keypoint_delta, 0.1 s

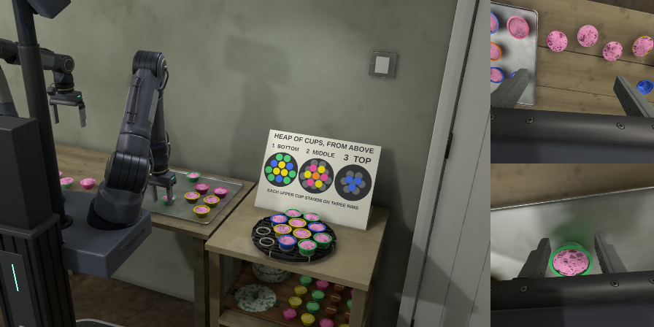R -294 859 1586, 4 100 8, -91 0 41, 56. L -662 614 1746, 0 100 0, -95 0 30, 110. Base. Camera 1644, 1 41 91, 100 -2 0

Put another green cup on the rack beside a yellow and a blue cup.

R501501502519499490479499508 L500500500500500500500500500
